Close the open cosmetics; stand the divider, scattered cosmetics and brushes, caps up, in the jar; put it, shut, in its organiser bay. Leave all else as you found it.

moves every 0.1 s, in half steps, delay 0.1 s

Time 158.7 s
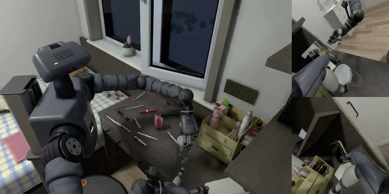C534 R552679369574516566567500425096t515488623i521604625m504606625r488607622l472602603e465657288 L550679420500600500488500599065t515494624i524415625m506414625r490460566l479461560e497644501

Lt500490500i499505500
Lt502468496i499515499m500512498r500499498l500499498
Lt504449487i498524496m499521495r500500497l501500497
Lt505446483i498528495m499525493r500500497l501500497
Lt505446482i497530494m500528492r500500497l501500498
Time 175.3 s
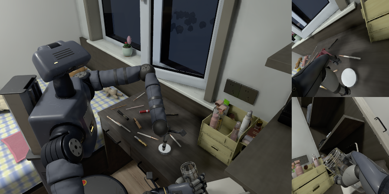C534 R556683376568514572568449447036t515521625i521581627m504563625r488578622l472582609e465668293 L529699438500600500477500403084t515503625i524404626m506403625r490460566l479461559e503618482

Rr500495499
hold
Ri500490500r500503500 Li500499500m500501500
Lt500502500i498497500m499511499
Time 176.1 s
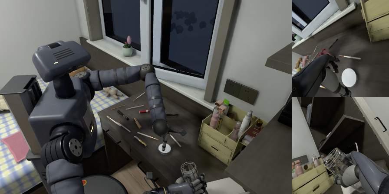C534 R556683376568514572568449447036t515521625i520581627m504563625r488576621l472582609e465668293 L529699438500600500477500403072t515510624i518396624m505450598r490460566l478461559e503618482

Rr500504501 Li498499500
Ri500489500r500507501 Lm500501494
Ri500490500r500504500
Rr500498499l501493500 L498494504500502500500t500493501i500507501
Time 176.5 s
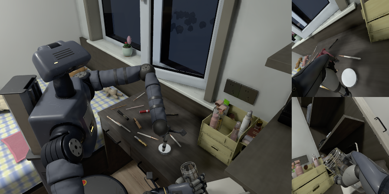C534 R556683376568514572568449447036t515521625i520581627m504563625r488579622l472582609e465668293 L529699438500600500477500403071t515512623i515395624m506457576r490460566l478461559e503618482

Rr500492499 L498482510500506500500t500489501i500516500
L496470523500514500500t500486500i500516496e491470524
Rr500503501l501495501 L492466536500524500500t500489496i500514488e484460545
Ri501489500r500508501 L491466549500534500500t500489490i501512484e477458560
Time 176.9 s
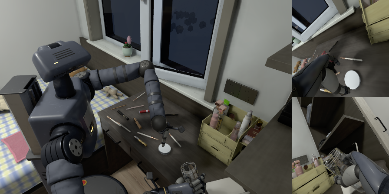C534 R556684376568514572568449447036t515521625i520581627m504563625r488573621l472582609e465668293 L529695441500600500469500405049t515498624i515413622m506457574r490460566l478461559e502614485

Ri501490500r500505500l501494501 L491468559500542500500t500488483i501511488
Rm500490496r500499500l500492501 L490468566500546500500t500490486i501510494
Rr500492499 L488472569500548500500t501488492i500503499
L487476571502550501500t501492498i500502500
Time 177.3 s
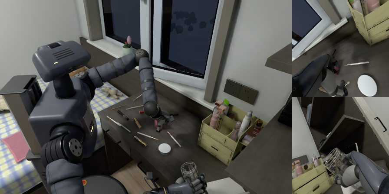C534 R556683376568514572568449447036t515521625i520581627m504563625r488577622l472582609e465667293 L527688455500600499440500420027t516484607i517427607m506457574r490460566l478461559e495606502

Rr500503500 L487482573502550501500t500495499i501507498m500500499r500500499l501500499e429480597
Ri500489500m501489496r500507501l501491501 L486490570500550500500t499503500i500502500m500499500r500500501l501500500e419488595
Ri500490500r500505501l501492501 L487496567500548500500t500499500i500501501m500500501r500500501e413516599
Rr500498500 L488502560500544500500m500500501e412546596
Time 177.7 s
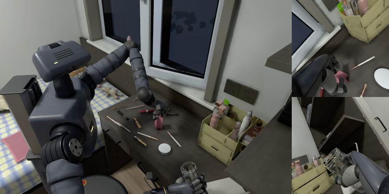C534 R556684376568514572568449447036t515521625i520581627m504563625r487579622l472582609e465668293 L523684472500600500412500452021t516479607i517430607m506456574r490460566l479461559e475603529

Rm500490496r500493499 L491510553500538500500t501497500e419554582
Rr500496499 L494516543501530498500t501492497i502509496m500500498r500500498l500500499e435546556
Rr500503500 L495522531501520498500t500499500i500501500m500500499r500500499l499500500
L496520518500512500500l500500501
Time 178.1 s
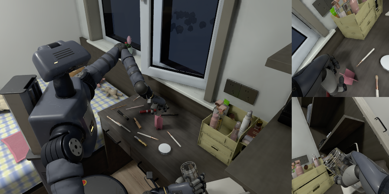C534 R556683376568514572568449447036t515521625i520581627m504563625r487574621l472582609e465667293 L522687481501600500404501472012t517473605i518435606m506457574r490460565l479461559e462611541

Lt500503501m500500501r500500501l500500501
Rr500498500 L499502502i500498500
Rr500495499
Rr500497500
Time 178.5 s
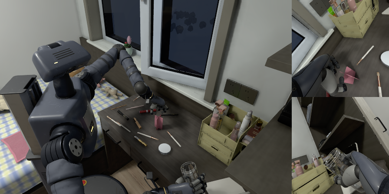C534 R556683376568514572568449447036t515521625i520581627m504563625r487577621l472582609e465668293 L522689483500600500403500476017t517475606i517431608m506457574r490460566l479461560e459614543

Rr500503500
hold
hold
Rt498532492r500497500 L501514498
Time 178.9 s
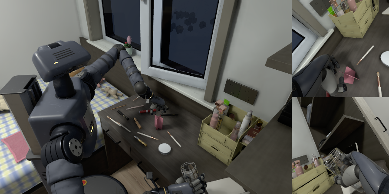C534 R556683376568514572568449447036t515521625i520581627m504563625r487578621l472582609e465668293 L522689483500600500403500476017t517476606i517431608m506457574r490460566l478461560e459614543

Rr500493499 L502528496e513520495
Rr500497500 L502532496e508530501
Rt499531493r500504501 L501528498e506526501
Rm501489496r500507501 L500522500e504516502
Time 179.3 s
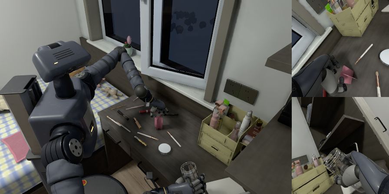C534 R556684376568515572568449447036t515522625i520581627m504563625r487574621l472582609e465668293 L522695482500600500403500476017t517476606i517431608m506457574r490460566l478461560e461617543

Rm501490497r500504500 L500518500
Rr500497499 L500512500
Rm500490496r500492499
hold
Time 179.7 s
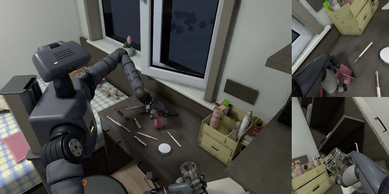C534 R556683376568514572568449447036t515521625i520581627m504563626r487577621l472582609e465668293 L522698482500600500403500476017t517476606i517431608m506457574r490460566l478461560e462620543

Rr500504501 Lt500496500i500504500
Rm501489496r500508501 Lt500495500i500505500
Rm501490496r500505500 Li500505500
Rr500497499 Li501505500
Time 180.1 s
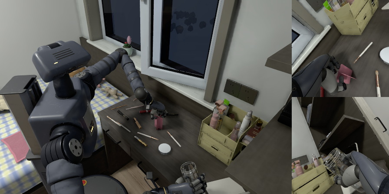C534 R556683376568514572568449447036t515521625i520581627m505563625r487579622l472582609e465668293 L522698482500600500403500476010t517471606i517435608m506457574r490460566l478461560e462620543

Rr501492499 Li501505500
Lt501498500i501505500
Rr500504501 Lt500497500i500505500
Rt499532492r499507501 Lt500496500i500505500
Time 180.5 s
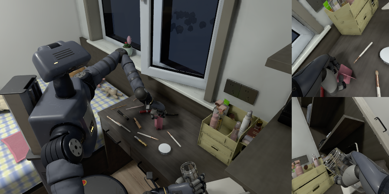C534 R556683376568514572568449447036t515521625i520581627m505563625r488573621l472582609e465668293 L522698482500600500403500476006t517469606i518440608m506457574r490460566l478461560e462620543

Rr499505500 Lt500496500i500505500
Rt499532493r500498499 Lt500497500i500505500
Rr501492499 Lt500497500i501505500
Lt500500499i500502499l500500499
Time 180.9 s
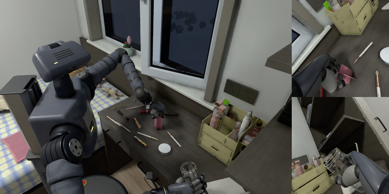C534 R556683376568514572568449447036t515521625i520581627m505563625r487577621l472582609e465668293 L522698482501600500403500476000t517466607i519445609m506457574r490460566l478461560e462620543

Rr500503501l501493501 Lt501497497i501504496m500500497r500500497l501500498
Rt500533492r499508501l501492501 Ll501500497
Rr499505500l501493501 Lt501495498i501505498m500500497r500500497
Rr500498500 Lm500500497r500500497l501500497
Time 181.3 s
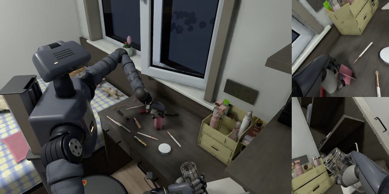C534 R556683376568514572568449447036t515521625i520581627m505563625r487579622l472583609e465668293 L522698482500600500403500476000t517466606i519445608m506457571r490460564l479461557e462620543

Rr501492499 Li501506497m500500497r500500497
Lm500500497r500500497l501499498
Rr500503500 Lt501497499i501504498m500500497r500500497l500500498
R499500502r499508501 L500498500m500500497r500499498l500499498
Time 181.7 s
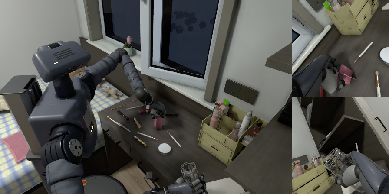C534 R556683376568514572568449447036t515521625i520581627m505563625r488573621l472583609e465668293 L522698482501600500403500476000t517466607i519445608m506457568r490460560l480461555e462620543

R494500513499504497500t500532493m500490497r499505500 L500488500m500499498
R490500526497508497500r500497500 L500474500t500496498l500499499
R485498542495516496500r501492499 L498460499t500497498i500503498r499499500l500499500
R481498555494524493500 L501446492m500500502r499499501l500500501
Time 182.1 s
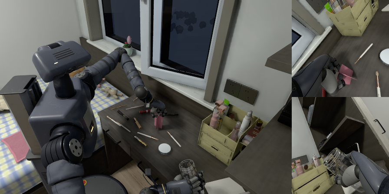C534 R555683380571514569564447445036t515521625i520581627m504564626r487577621l472583609e465670295 L522694482501600500403500476001t518466607i519445609m506456565r491459559l479460553e461619543

R477500569492532490500m500490496r500504500 L506426468491494500500t500498499e506462492
R474502576490536489500t500533492m500489495r499507501 L508408444478488499500r500500501l500500501e515456481
R474500581488540488500m500490496r499505501 L510400430468480499500e514458484
R474500581488540488500r500496499 L511400424457474498500e515468482
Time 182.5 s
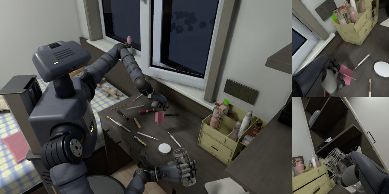C534 R550683394587512548545439435036t515521625i520581627m504563625r487579622l472583609e469686311 L523676473502599489405498470000t517466606i519445608m506456567r490459560l478459554e461612542

R475500574489534491500r501492499 L513404418446468498500e514474484
R480500563492526494500r500497499 L516412413442466498500m500500501
R486500546495518496500r500504501 L519432405443468496500t501497499i501504498
R490500531497510497500m501490496r500507501 L523458401445470495500m500500499
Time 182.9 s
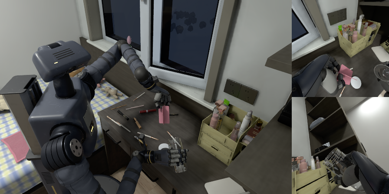C534 R546683409596509525524432431036t515521625i520581627m504563625r488574621l472583609e471699336 L527656453511587452414484451000t517466606i519445608m506456567r490459560l478459554e465606537

R495500515496504498500r500503500 L522490418461480498500t501496498i501505497r500499499l501500499e547502464
Rt499532492r500497499 L515516443480490500500m500500498r500499498
R500498500500500500500r500492499 L507516470492496499500m500500498l500499498
Rr500495500 Lm500499498r500499498
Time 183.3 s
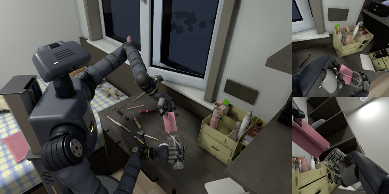C534 R545683412597508521521430432036t515522625i520581627m505563625r488576621l472583609e471701342 L531654436519573435421472445000t518466607i519445608m506456566r490458559l479459553e475606530

Rr500504501 Li501506497m500499498r500499498l500499498
Rr500507501 L499500502
Rr500504500
Rr500498499
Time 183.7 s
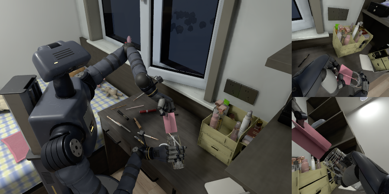C534 R545683412597508521521430432036t515522625i520581627m505563625r488579622l472583609e471701342 L531654436520573434421472445001t518466607i519445609m506455564r490457557l478458551e476607529

R500500500r500492499
hold
Rr500503501
Rt500531493i501489500r500508501
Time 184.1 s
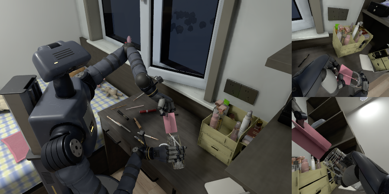C534 R545683412597508522521430432036t515522625i520581627m505563625r488573621l472583609e471701342 L531654436520573435421473445001t518466607i519445609m506455564r490457556l478458551e476607529

Ri501490501r500505500
Rr500499499 L497504497502496496500
Ri500489500r500492499 L495508491504494495500
L499510488
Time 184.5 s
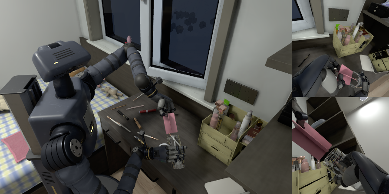C534 R545683412597508522521430432038t515521625i521585628m505563625r488577621l473583609e471701342 L531655436522573436421474444001t518466607i519445609m506455564r490457556l478458551e477607529

Rm500491497r500502500l501493501 L502510490501498498500
Ri500488500m500490496r500507501 L501510492
Ri501489500r500505501 L502512490
Rr500498500 L506520483
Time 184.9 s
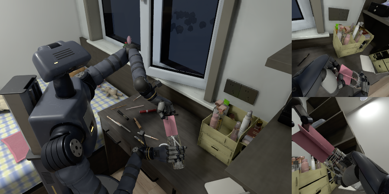C534 R545683412597508522521430432036t515521625i520582628m504564625r488578622l473583609e471701342 L531657433524574437422476442001t518466607i519445609m506455564r490457556l478458551e479607526

Rr500492499 L507528475
Ri500490500r500496499 L509530471
Rr500504500 L509530471
Ri500489500r500507501 L509532471
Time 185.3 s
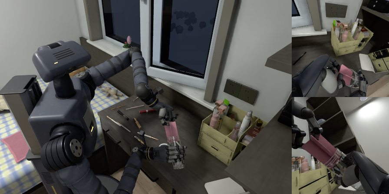C534 R545683412597508521521430432036t515521625i521581627m504563625r488574621l473583609e471701342 L533663428524574437422476442001t518466607i519445609m506455564r490457556l478458551e484610522

Ri500490500r500504501 L509532471e525512470
Rr500494499 L508530473
R500500500 L506526476
Rr500498500 L504514486
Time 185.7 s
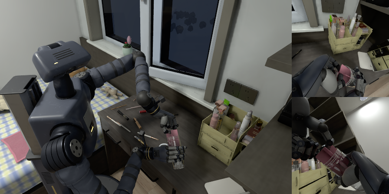C534 R545683412597508521521430432036t515521625i520581627m504564625r488575621l473583609e471701342 L535670422524574437422476442001t518466607i519445609m506455564r490457556l478458551e490613515

Ri500489500r500506501
hold
hold
Ri501490500r500494499 L500500500
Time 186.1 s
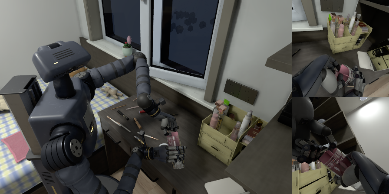C534 R545683412597508522521430432036t515521625i520581627m504564625r487579622l473583609e471701342 L535671421524574437422476442001t518466607i519445609m506455564r490457556l478458551e491615513

hold
hold
Rr500504501 Lt500498499i501503498
Rt499532492i500490500r500507501 Lt499500500i500501500
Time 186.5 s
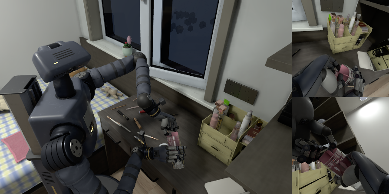C534 R545683412597508522521430432036t515521625i521581627m504564625r487574621l473583609e471701342 L535671421524574437422476442001t518466607i519445609m506455564r490457556l478458551e491615513

Rr500504500 Lt500502500i500498500
Rr500499499 Lt500503500i499497500
Rr500492499 Lt501505501i500496500
Lt500507500i499490500m500501503r500501502l500501501
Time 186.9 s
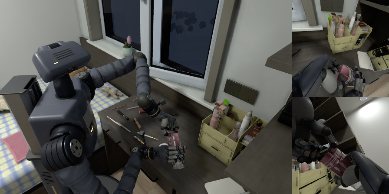C534 R545683412597508522521430432035t515522625i520581627m504564625r487577621l473583609e471701342 L535671421524574437422476442004t517468607i518443609m506455564r490457556l478458551e491615513

Rt499531493r500503501 Lt500506500i499490499m500501505r500502504l500500503
Rm500489496r500508501 Lt500502499m500500506r500501503l500501504
Rm500490497r500505500 Lm500500506r500503504l501503504
Rr500498499 Lm500501505r500501505l501502505
